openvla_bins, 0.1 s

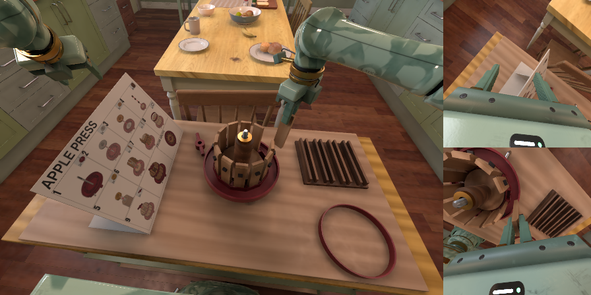R 185 -83 514, 0 63 78, 73 -53 43, 10. L -366 -184 480, -18 8 98, 95 -25 19, 72. Base. Head 7 52. Camera 596, 0 -62 -78

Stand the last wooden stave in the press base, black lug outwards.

122 131 131 128 137 139 0 128 128 128 128 128 128 167 128 128 128 128 128
